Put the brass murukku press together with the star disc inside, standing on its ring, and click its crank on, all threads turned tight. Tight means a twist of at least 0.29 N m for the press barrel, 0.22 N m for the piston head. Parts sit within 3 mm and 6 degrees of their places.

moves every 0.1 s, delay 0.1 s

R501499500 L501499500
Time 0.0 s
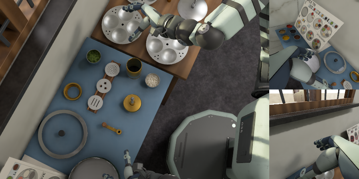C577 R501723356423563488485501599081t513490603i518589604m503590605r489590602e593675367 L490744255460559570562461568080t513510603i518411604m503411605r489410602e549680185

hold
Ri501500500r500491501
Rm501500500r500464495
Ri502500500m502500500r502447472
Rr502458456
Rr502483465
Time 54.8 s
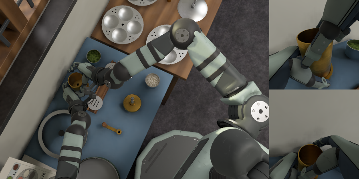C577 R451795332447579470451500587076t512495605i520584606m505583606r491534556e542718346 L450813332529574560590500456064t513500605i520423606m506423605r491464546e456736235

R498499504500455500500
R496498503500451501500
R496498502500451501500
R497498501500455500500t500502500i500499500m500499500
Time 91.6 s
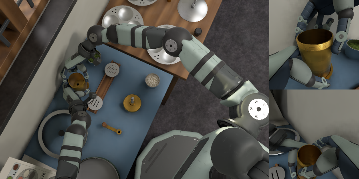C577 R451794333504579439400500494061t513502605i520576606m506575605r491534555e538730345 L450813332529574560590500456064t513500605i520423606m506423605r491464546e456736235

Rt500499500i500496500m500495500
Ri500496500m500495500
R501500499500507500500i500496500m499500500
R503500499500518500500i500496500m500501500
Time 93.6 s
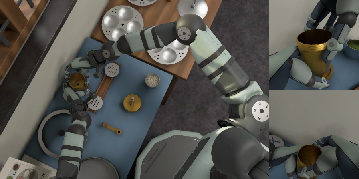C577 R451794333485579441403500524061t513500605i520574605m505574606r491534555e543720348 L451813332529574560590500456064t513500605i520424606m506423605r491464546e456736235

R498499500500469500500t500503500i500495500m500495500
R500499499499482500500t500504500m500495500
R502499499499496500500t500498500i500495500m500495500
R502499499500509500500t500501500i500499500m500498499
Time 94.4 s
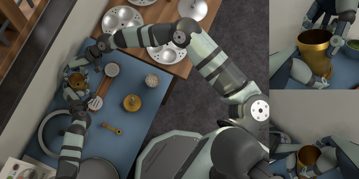C577 R451794333482579441404500529054t512503605i520569605m506569605r491534553e543721348 L451813332529574560590500456064t513500605i520423606m506423605r491464546e456736235

R507501496500551499500m499488497r500500498
R506500495501549500500t501511500i499494500m500493499r500500499
R505500495501539500500t500501500i500499500m500499500r500500501
R503500496501525500500t500499500i500500499m501500500
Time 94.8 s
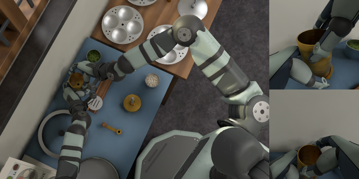C577 R452794332448579467446500584054t512504605i520570606m505571606r491534551e543712346 L451813332529574560590500456064t513500605i520424606m507423605r491464546e456736235

R502500498500510500500t500499500i500500499
R501500499500496500500t500498500m500499500
R500500500500485499500i500500501m500500499
R499500501499473499500t500495501i499503501m499503500
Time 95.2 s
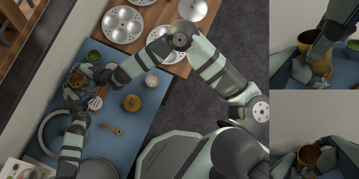C577 R452794332446579472453499588058t512502605i520572605m506572606r491534553e540712342 L451813332529574560590500456064t513500605i520424606m507423605r491464546e456736235

R497500502499459499500t500491499i499511500m499511499r500500501
R496499503500451500500t501501499i500501500m499500500r500500503
R495498503500451501500t501503500i500502500m500500499
R495498502499454501500i500501500m501500500
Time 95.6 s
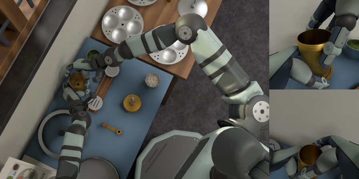C577 R451794332472579446411500546067t513498605i520578606m505577605r491534555e545714348 L451813332529574560590500456064t513500605i520424606m506423605r491464546e456736235

R497499501499461500500t500504500m500503500
R499500500500470500500m500502500
R500499499500485500500i500501500
R501499499500499500500t500501500i500499500m500498500
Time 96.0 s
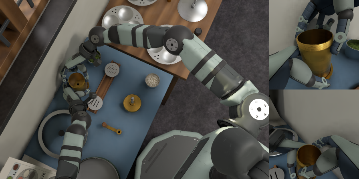C577 R451794333503579439400500496065t513502605i520580606m505579605r491534556e539728345 L451813332529574560590500456064t513500605i520424606m506423605r491464546e456736235

R503499499500511500500t500508501i500495501m500494500r500500498
R504499499500521500500t500516500i499491501m500490500
R504500498500532500500t501520499i499491500m500490499r500500497e518473511
R504500498500541500500 Lt502460494
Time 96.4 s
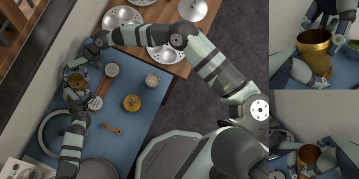C577 R451794333490579439401500517055t512506605i519574606m505573605r491534554e541723347 L450813332529574560590500456064t514500605i520423606m506423605r491464546e456736235

R505501497500548500500t502520497i500492499m500490498r500500498
R505501496500553500500r500500498
R504500495501548500500t501509500i500496500m500495500r500500499
R503499495502536500500t500500501i499501500m500501500r500500501
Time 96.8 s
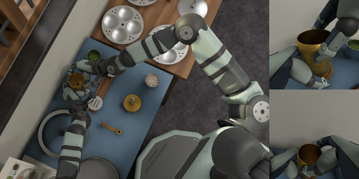C577 R452794332453579460436501577053t512507605i520573606m506572605r491534551e545713347 L450813332529574560590500456064t513500605i520423606m506423605r491464546e456736235

R502499497501521501500t500499500
Ri500501500m500501500
R500500500500495500500t501500500i500501500m500501500
R499500501500484499500t501499500i500502500m500502500
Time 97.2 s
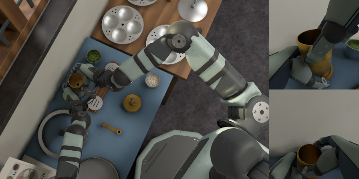C577 R452794332444579474457500590057t511505605i519575606m506574605r491534552e539712341 L450813332529574560590500456064t513500605i520423606m506423605r491464546e456736235

R498500503500470499500t501494500i500506500m500506500
R497500504499456500500t500493500i500506500m500504500r500500503e519512521
R496498504499450501500t500503500i501497500m500495501e511520515
R497498503500451501500t500503499i501497499m500495500
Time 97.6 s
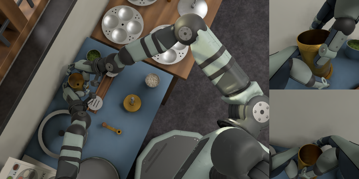C577 R451795332464579450419501559068t512499605i519580606m506579605r491534554e545713347 L450813332529574560590500456064t513500605i520423606m506423605r491464546e456736235

R496498501500455500500i500497499m500495500
R497499500500462500500t500496500i500496500m500495500
R499499500500473500500i500494500m500495500
Ri500494500m500495500
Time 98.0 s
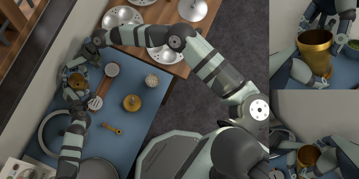C577 R451794333499579439400500501060t512500604i520574605m506571605r491534555e540725346 L450813332529574560590500456064t513500605i520423606m506423605r491464546e456736235

R502499498500501500500i500495500m499500500
R503499498500512500500t500501500i500499500m500499500
R504500499499523500500t501508501i500496500m500496499r500500499
R506500499499535500500t501516501i499493500m500492499r500500497
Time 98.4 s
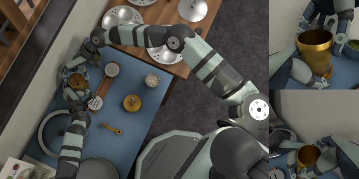C577 R451794332495579439400500507059t512499605i520571605m505571605r491534555e540726346 L450813332529574560590500456064t513500605i520423606m506423605r491464546e455736234

R507500498500543500500t501522500i499490500m500489498
R507501497501549500500i499490499r500500498
R507501496501552499500t501516499r500500498e492484488
R506500496501545500500t500506500i499496499m500495499r500500499e482494482
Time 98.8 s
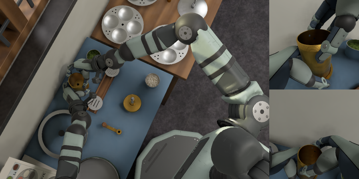C577 R452794332459579454426500567053t513504605i520570605m506570605r491534552e545714348 L451813332529574560590500456064t513500605i520423606m506423605r491464546e455736234

R504500496501533500500t500499500i499500500m499500500r500500501e478502480
R503499497500519500500t500499500i500501500m500501500
R502499498500505500500t500499500
R501500500500492500500t500499500i500501500m500500499
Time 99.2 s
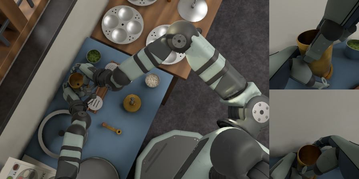C577 R452794332444579474458500591057t512503605i520572605m505572605r491534553e539712341 L451813332530574560590500456064t513500605i520424606m506423605r491464546e456736235

R500501501500481500500t500497500i500501500m500501500
R498501502500467499500t500493500i500507500m500507500r500500501
R496500503500454499500t500495499i500502500m500501500r500500503
R496498503499450501500t500501499m499500500
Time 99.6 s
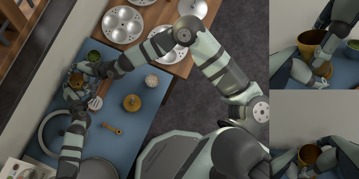C577 R452795332458579456429501570067t512497605i520577605m505577605r491534553e544712346 L451813332529574560590500456064t513500605i520423606m506423605r491464546e456736235

R496498503499451501500t500502499i499500500m499500500
R496498502500457500500t500503500i500501500m500501500
R497499500500465500500t500505500i500501500
R499499499500476500500
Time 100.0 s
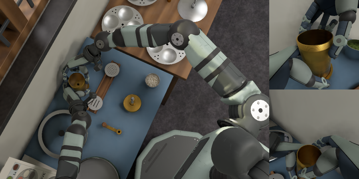C577 R451794333494579439400500510064t512500605i520577605m505576605r491534556e542722347 L451813332529574560590500456064t513500605i520424606m506423605r491464546e456736234

Rt500501500i500499500m500499500
R502499499499500500500t500506501i500496501m500496500r500500499
Rt500515500i499492500m500492499r500500497
R501499500500501500500t501521499i499489500m500490499
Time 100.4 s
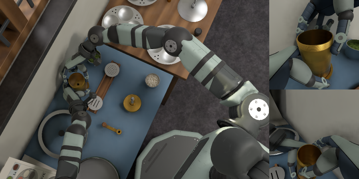C577 R451794333503579438400500496058t513504605i520574606m505574605r491534555e538729344 L451813332529574560590500456064t513500605i520423606m506423605r491464546e455736235

Rt501519499r500500498
R500499499t501521497i500489499m500490498r500500498
R501499499500505500500r500500498
R502499499500515500500r500500498
R503499499500527501500t502522498i499491499m500491499r500500498
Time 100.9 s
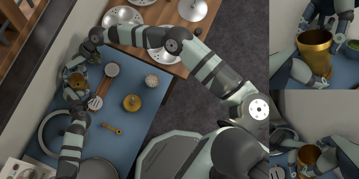C577 R451794333501579439400500499053t512505605i520571606m505571605r491534552e539728345 L450813332529574560590500456064t513500605i520423606m506423605r491464546e456736235

R504499498500538501500
R505500497500545500500r500501498e512475504
R506500496501550500500
R505500496501550500500t502515499i499493500m500494499r500500499
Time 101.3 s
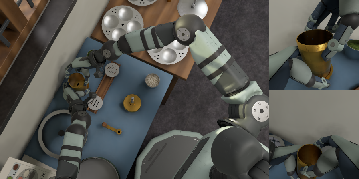C577 R452794332470579446413500549053t512505605i520571605m505571605r491535549e545715348 L450813332529574560590500456064t513500605i520423606m506423605r491464546e455736234

R504500495501541500500t500504500i500498500m500498500r500499501
R502499496501529501500t500499500i500499500m500499500
R501499498t500498500i500499500m500499500
R501499499500501500500i499500500m500500499
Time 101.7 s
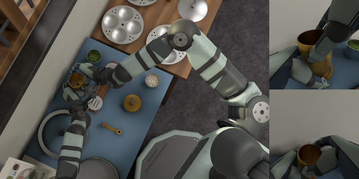C577 R452794332445579473456499590056t512505605i520573605m505573605r491534549e539711341 L450813332529574560590500456064t513500605i520423606m506423605r491464546e456736235

R500500501499489499500t500499500i500501500m500501500
R499501502499477499500t500497500i500503500m500503500
R497501502500462499500t500493500i500507500m500507500r500500502
R496499503500452500500t501502500i500497500m500498500r500500506
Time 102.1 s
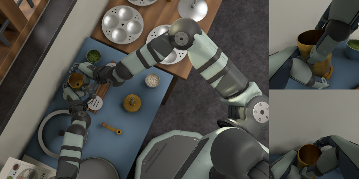C577 R452795332452579461438501578061t512502605i520576605m505575605r491534550e544712346 L450813332529574560590500456064t513500605i520423606m506423605r491464546e456736235

R496498503499450501500i500495500m500495500
R496498502499452501500t501504500i500495500m500495500
R497499501500458501500t500499500i500496500m500495500
R498499501500467500500i500495500m500495500
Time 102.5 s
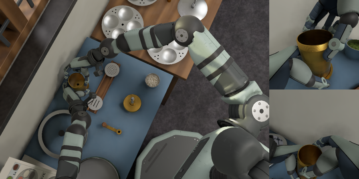C577 R451794332488579439402500519058t513502605i520572605m505572605r491534555e541723347 L450813332529574560590500456064t513500605i520423606m506423605r491464546e456736235

R499499500500480500500t500499500i500495500m500495500
R501500498500494500500t500507500i500498500m500498500
R503500498500507500500t501517500i500495500m500496499r500500497
R504500499500518500500t501524498i499491499m500492498
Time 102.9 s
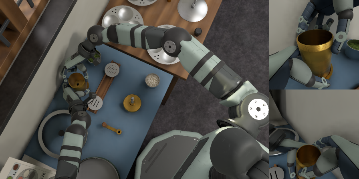C577 R451794333502579439400500497055t512502605i520570605m505570605r491534555e539727345 L450813332529574560590500456064t513500605i520423606m506423605r491464546e455736235

R504500498500530500500i499490499m500490498
R505500497500539500500t502523498i499488499m500488498r500500498e517469508
R506500497500545500500t503523498r500500498e511475503
R506501496500550500500r500500498e499481493
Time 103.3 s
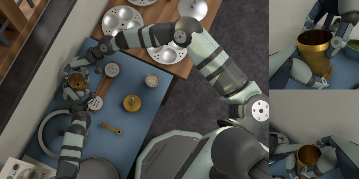C577 R451794333478579442407500536053t512504605i520570605m505570605r491534552e544717348 L450813332529574560590500456064t513500605i520424606m506423605r491464546e456736235

R505501495501549500500t502514500i499493500m500493499r500500499e485489483
R504500494501540500500t500502500i500499500m500499500r500500501
R502499495501527500500t499500500i499500500m500501500
R501499497t499499500i499500500
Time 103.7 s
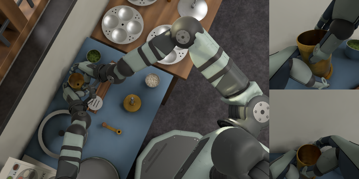C577 R452794332447579469449500586054t512504605i520571606m506571605r491534551e541711343 L450813332529574560590500456064t513500605i520423606m506423605r491464546e456736235

R500500499500498500500t500499500i499500500m499500500
R500500501500486500500t500499500
R499500502500474500500t500496500i501503500m500503500
R497500502499460500500t501493500i501510500m501510500r500500502
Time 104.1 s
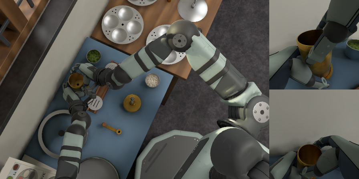C577 R452794332447579470450500587058t511503605i520573605m505573605r491534552e540711342 L450813332529574560590500456064t513500605i520423606m506423605r491464546e456736235

R496499503499451500500t501503500i500501500m501500500r500500504
R496498504500450501500t501504500i500502500m500500499
R496498502500453501500i500502500m499500500
R497499500500461500500t501500500i500501500m500499500
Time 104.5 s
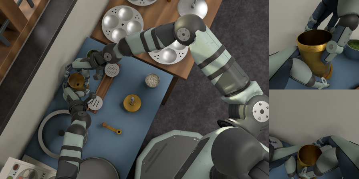C577 R451794332481579442405500531063t512502605i520578606m506576605r491534556e542720347 L450813332529574560590500456064t513500605i520423606m506423605r491464546e456736235

R498499500500470500500t500505500i499496500m500496500r500500499
R500499500500484500500t500513500i499492500m500492499r500500497
R501499500500497500500t501521499i499489500m500490499
R502499499500510500500t501520499m500492499r500500498
